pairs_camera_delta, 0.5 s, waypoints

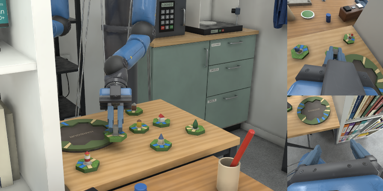R -423 -75 1301, 21 93 -30, -87 4 -49, 94. L -81 89 1054, 4 82 -58, -100 1 -5, 16. Base. Camera 498, 1 -94 -33

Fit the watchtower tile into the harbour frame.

R: position x=+0 y=+0 z=+0 | L: position x=-40 y=-20 z=+61 rotation rx=-0.1 ry=+31.3 rz=+10.9 grip=-16 | base forward=+0 left=+0 turn_left=+0.0
